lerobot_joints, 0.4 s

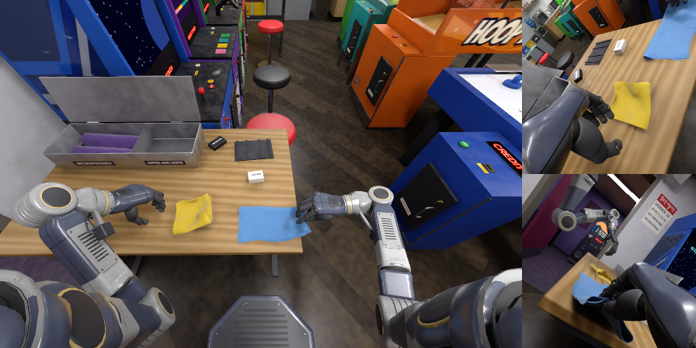R joints 58 20 -49 72 93 -103 -97, 389 -131 44, -3 67 -75, -2 75 67, 0, tips 16 42 125, 24 53 127, 3 50 126, -13 47 122, -27 48 109. L joints 40 15 1 115 40 -114 -55, 372 316 113, 0 0 -100, -82 57 0, 35, tips 15 -22 124, 21 -72 125, 4 -72 125, -13 -72 121, -27 -74 109. Torso joints 590. Base. Head 0 52. Camera 108 0 644, 61 0 -79, 0 -100 0
{"right_j1.pos": 58.3, "right_j2.pos": 20.3, "right_j3.pos": -49.3, "right_j4.pos": 72.5, "right_j5.pos": 92.8, "right_j6.pos": -102.8, "right_j7.pos": -96.5, "right_grip.pos": 0, "right_thumb_x.pos": 15.8, "right_thumb_y.pos": 42.0, "right_thumb_z.pos": 125.3, "right_index_x.pos": 24.0, "right_index_y.pos": 53.0, "right_index_z.pos": 126.5, "right_middle_x.pos": 2.8, "right_middle_y.pos": 50.3, "right_middle_z.pos": 126.0, "right_ring_x.pos": -12.9, "right_ring_y.pos": 47.0, "right_ring_z.pos": 121.8, "right_little_x.pos": -27.3, "right_little_y.pos": 48.5, "right_little_z.pos": 109.1, "left_j1.pos": 40.5, "left_j2.pos": 14.7, "left_j3.pos": 1.5, "left_j4.pos": 114.6, "left_j5.pos": 39.5, "left_j6.pos": -113.7, "left_j7.pos": -55.4, "left_grip.pos": 37, "left_thumb_x.pos": 14.8, "left_thumb_y.pos": -21.7, "left_thumb_z.pos": 124.1, "left_index_x.pos": 20.9, "left_index_y.pos": -72.0, "left_index_z.pos": 125.4, "left_middle_x.pos": 3.8, "left_middle_y.pos": -72.3, "left_middle_z.pos": 124.9, "left_ring_x.pos": -12.8, "left_ring_y.pos": -72.0, "left_ring_z.pos": 121.5, "left_little_x.pos": -27.4, "left_little_y.pos": -74.2, "left_little_z.pos": 109.3, "t1.pos": 589.7, "forward.pos": 0.0, "left.pos": 0.0, "turn_left.pos": 0.0, "pan.pos": 0.0, "tilt.pos": 52.0}

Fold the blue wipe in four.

{"right_j1.pos": 58.4, "right_j2.pos": 19.8, "right_j3.pos": -51.1, "right_j4.pos": 79.9, "right_j5.pos": 88.5, "right_j6.pos": -100.5, "right_j7.pos": -90.4, "right_grip.pos": 0, "right_thumb_x.pos": 18.1, "right_thumb_y.pos": 67.2, "right_thumb_z.pos": 114.1, "right_index_x.pos": 19.4, "right_index_y.pos": 35.5, "right_index_z.pos": 119.3, "right_middle_x.pos": 4.2, "right_middle_y.pos": 42.8, "right_middle_z.pos": 122.3, "right_ring_x.pos": -12.9, "right_ring_y.pos": 46.8, "right_ring_z.pos": 121.8, "right_little_x.pos": -27.2, "right_little_y.pos": 48.5, "right_little_z.pos": 109.1, "left_j1.pos": 40.5, "left_j2.pos": 14.7, "left_j3.pos": 1.5, "left_j4.pos": 114.6, "left_j5.pos": 39.5, "left_j6.pos": -113.8, "left_j7.pos": -55.4, "left_grip.pos": 37, "left_thumb_x.pos": 14.9, "left_thumb_y.pos": -21.3, "left_thumb_z.pos": 124.1, "left_index_x.pos": 20.9, "left_index_y.pos": -72.2, "left_index_z.pos": 125.4, "left_middle_x.pos": 3.8, "left_middle_y.pos": -72.4, "left_middle_z.pos": 124.9, "left_ring_x.pos": -12.7, "left_ring_y.pos": -72.1, "left_ring_z.pos": 121.4, "left_little_x.pos": -27.3, "left_little_y.pos": -74.4, "left_little_z.pos": 109.3, "t1.pos": 589.6, "forward.pos": 0.3, "left.pos": 0.0, "turn_left.pos": 0.0, "pan.pos": -0.1, "tilt.pos": 52.0}
